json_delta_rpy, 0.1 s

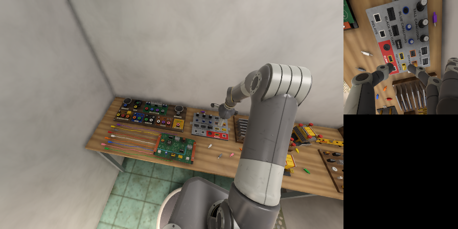R 635 109 137, 4 0 -100, 100 -1 4, 36, tips 0 -31 175, 30 119 162, 0 28 178, -30 122 159. Base. Head 26 53. Camera 6 190 930, 53 26 -80, 44 -90 0

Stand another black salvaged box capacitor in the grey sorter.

{"arm": {"position": {"x": -24.9, "y": 15.0, "z": -0.1}, "rotation": {"roll": -0.1, "pitch": 0.0, "yaw": -6.4}, "grip": 0.23, "index": {"index_x": 0.0, "index_y": 1.4, "index_z": -1.2}}}
